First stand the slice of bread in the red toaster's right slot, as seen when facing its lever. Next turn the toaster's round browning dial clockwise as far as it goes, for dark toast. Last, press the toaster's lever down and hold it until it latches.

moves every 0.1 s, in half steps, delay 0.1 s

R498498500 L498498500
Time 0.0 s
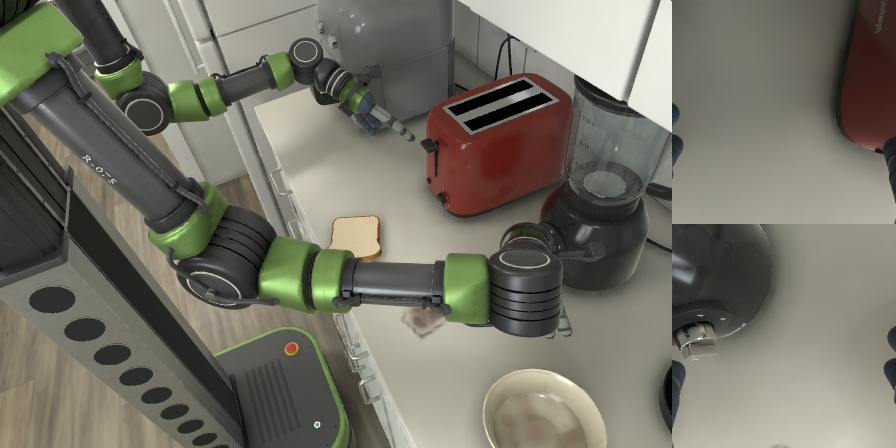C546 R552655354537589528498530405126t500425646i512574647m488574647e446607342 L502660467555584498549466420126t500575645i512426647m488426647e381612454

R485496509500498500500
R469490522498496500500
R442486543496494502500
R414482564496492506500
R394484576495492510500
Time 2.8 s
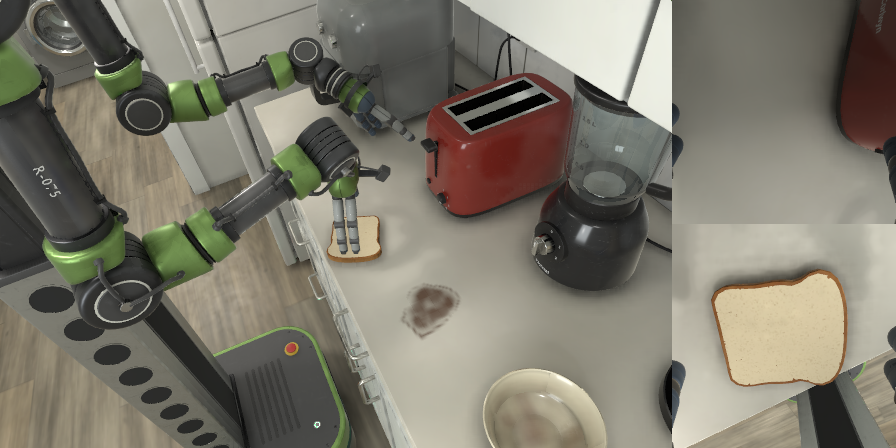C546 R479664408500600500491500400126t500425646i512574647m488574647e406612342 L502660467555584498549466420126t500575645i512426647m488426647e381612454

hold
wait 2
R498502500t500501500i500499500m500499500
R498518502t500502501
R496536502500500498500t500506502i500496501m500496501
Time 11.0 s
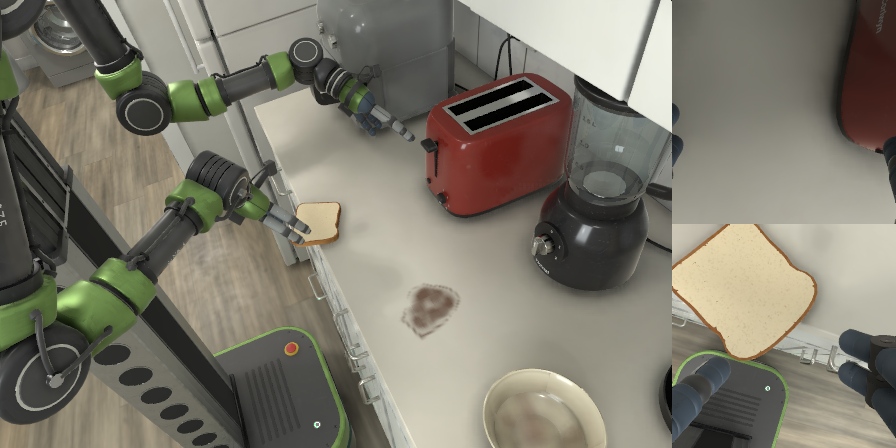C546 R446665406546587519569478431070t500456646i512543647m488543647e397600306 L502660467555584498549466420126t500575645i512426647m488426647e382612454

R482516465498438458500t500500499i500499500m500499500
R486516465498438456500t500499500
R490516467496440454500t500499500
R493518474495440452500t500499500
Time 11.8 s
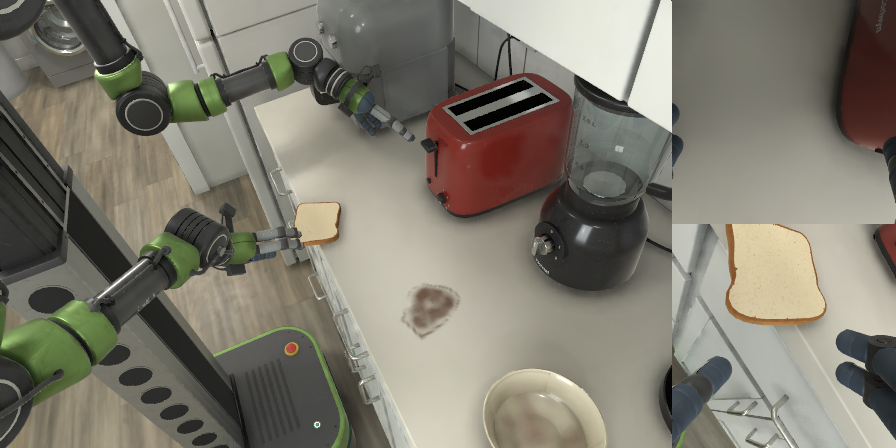C546 R443670398559562552578439485067t500457645i512541647m488541647e394590293 L502660467555584498549466420126t500575645i512426647m488426647e382612454

R501528512489442451500
R503530522488442453500
R502534530486442453500
R504536536486442453500
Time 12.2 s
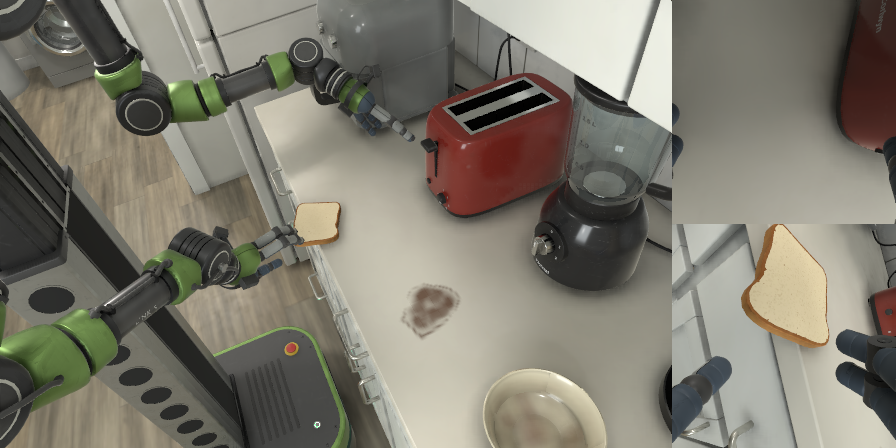C546 R443674400555550567560420511068t500457645i512541647m488541647e393591294 L502660467555584498549466420126t500575645i512426647m488426647e382612454

R506538542486444455500
R508536540486450461500
R506530538488460467500
R505522528491472477500
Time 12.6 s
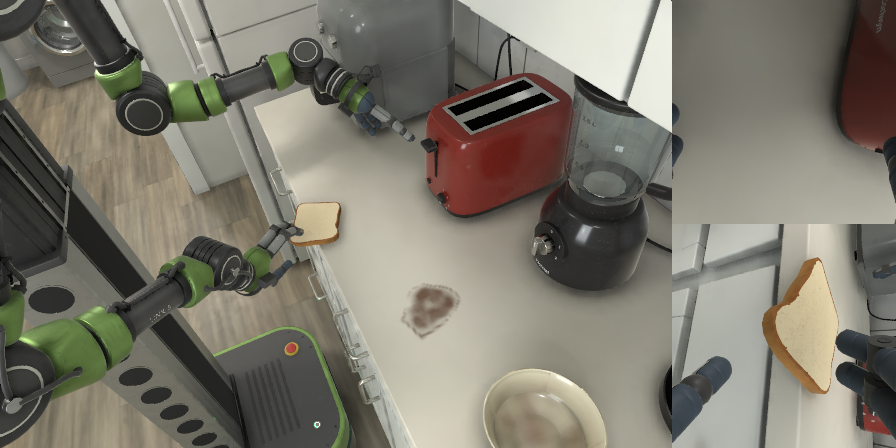C546 R444679406544543579532411531068t500457645i512541647m488541647e394595300 L502660467555584498549466420126t500575645i512426647m488426647e382612454

R503514518495482486500
R501508510496490492500
hold
hold
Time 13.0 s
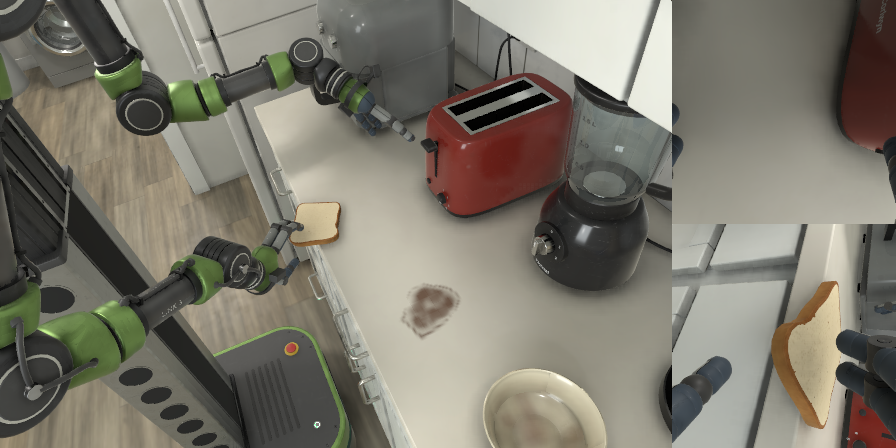C546 R445682410538542582518409538068t500457645i512541647m488541647e395598304 L502660467555584498549466420126t500575645i512426647m488426647e382612454

hold
hold
R505496514t500509500i500492500m500492500
R510494531502500500500t500512500i500488500m500488500
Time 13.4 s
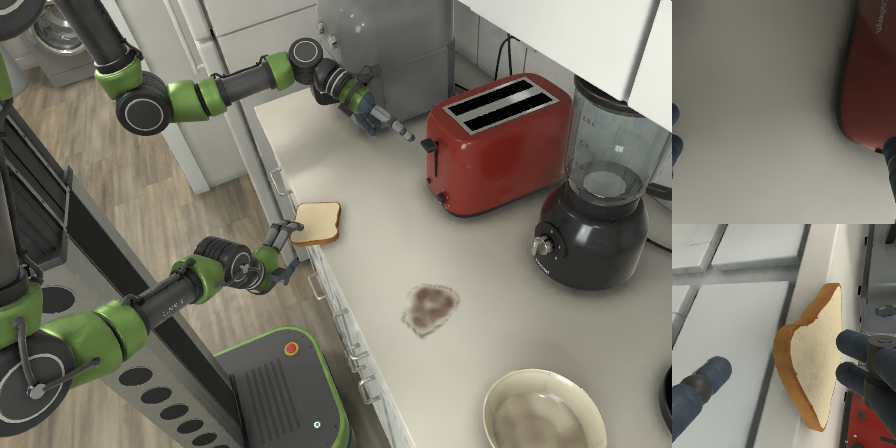C546 R445682410537542582517409539067t500457645i512541647m488541647e396598304 L502660467555584498549466420126t500575645i512426647m488426647e382612454

R520494547t500512500i500488500m500488500
R523494555t500512500i500488500m500488500
R521492551t500512500i500487500m500487500
R516490543t500503500i500498500m500499500
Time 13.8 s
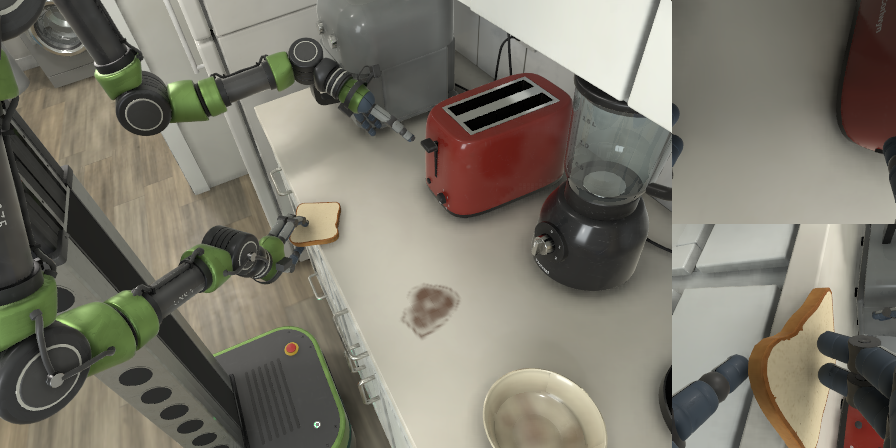C546 R448682417537542583517409538040t500471645i512528647m488528647e397601308 L502660467555584498549466420126t500575645i512426647m488426647e382612454

R509492526t500504499i500496499m500496499
R505492516t500503500i500496500m500496500
R502492506t500503499i500496499m500496499
R500492504t500506499i500494499m500494499
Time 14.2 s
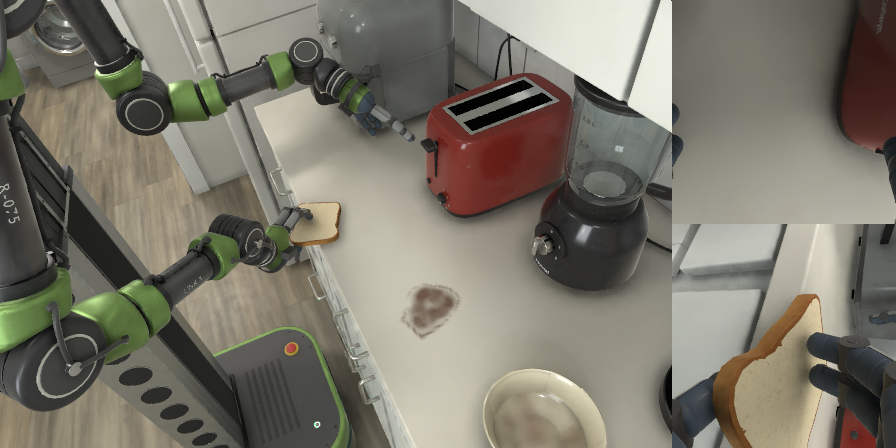C546 R450680421537542583517409538028t500477645i512522647m488522647e399603312 L502660467555584498549466420126t500575645i512426647m488426647e382612454

R500492502t500502500i500498500m500498500
R498492500i500498500m500498500
R498492500t500505499i500496499m500496499
Rt500501500i500499500m500499500
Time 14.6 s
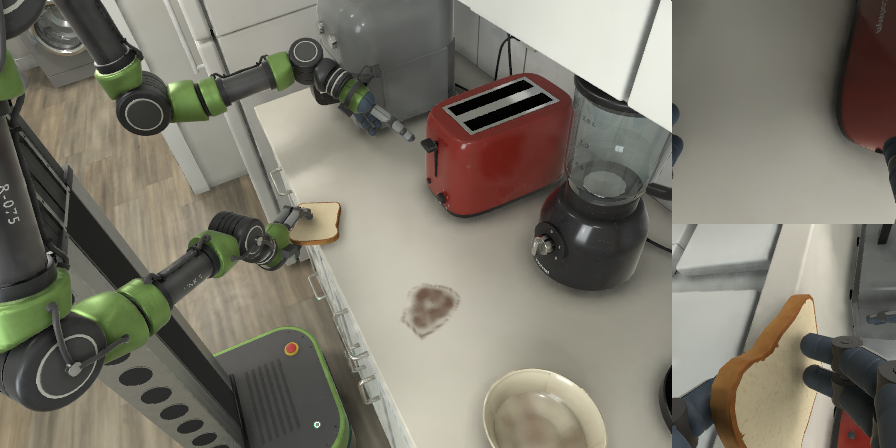C546 R450679422537542583518409538022t500480645i512519646m488519646e399603312 L502660467555584498549466420126t500575645i512426647m488426647e382612454

Rt500504499i500497499m500497499
Rt500498501i500502501m500502501
hold
hold
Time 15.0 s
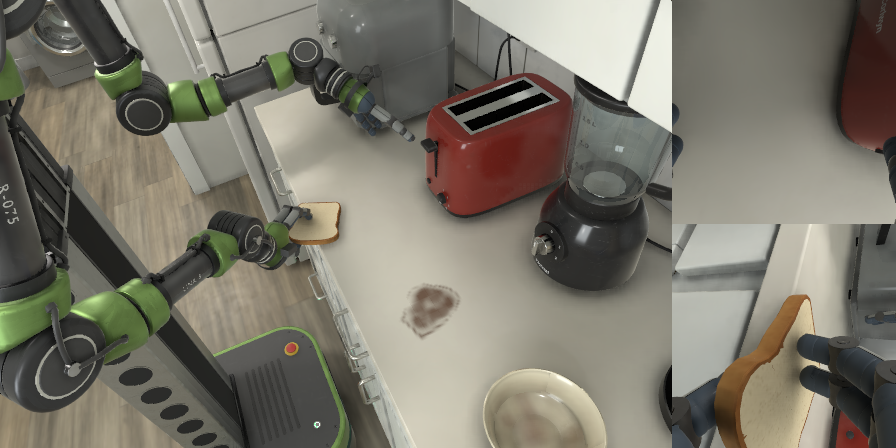C546 R450679422537542583517409538017t500482644i512517646m488517646e399603311 L502660467555584498549466420126t500575645i512426647m488426647e382612454

R498498500t500503500i500496500m500496500
Rt500504500
Ri500495500m500495500
Rt500504500i500495500m500495500
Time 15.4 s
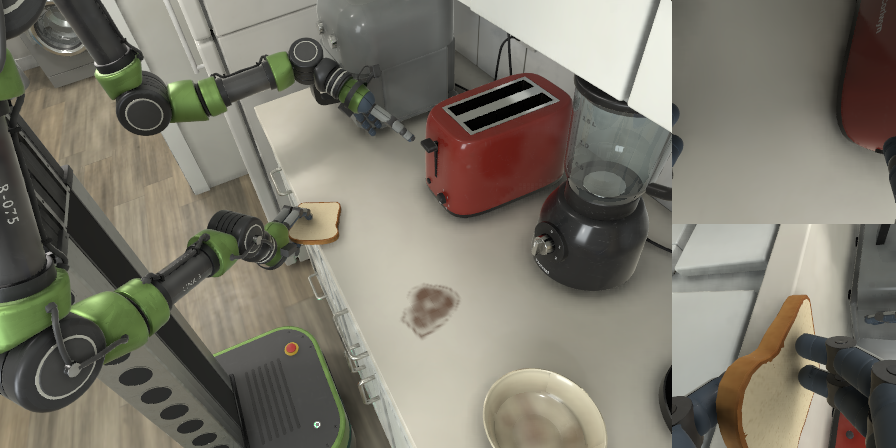C546 R450679422537542583517409538015t500483645i512515646m488515646e399603311 L502660467555584498549466420126t500575645i512426647m488426647e382612454

Rt500504500m500496500
Rt500502500i500499500m500499500
Rt500502499i500498499m500498499
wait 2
R500498500t500501500
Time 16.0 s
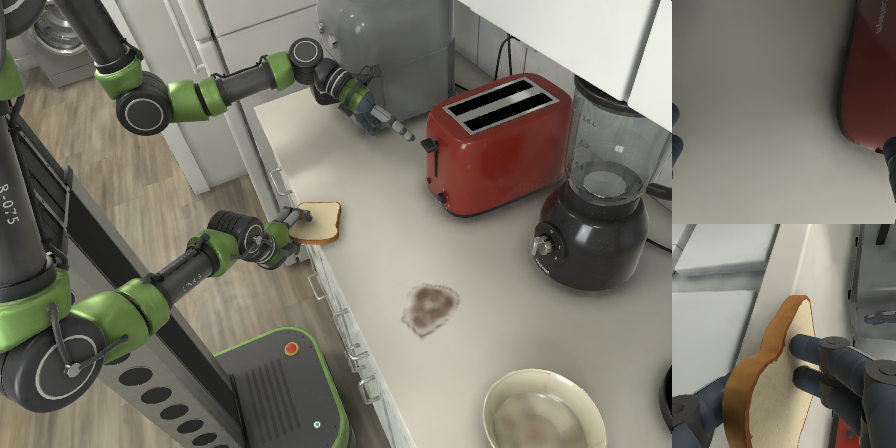C546 R450679422537542583517409538008t500487645i512512646m488512646e399603311 L502660467555584498549466420126t500575645i512426647m488426647e382612454

Rm500499500
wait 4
R498498500
R498496502502502502500
R500494504508506506500
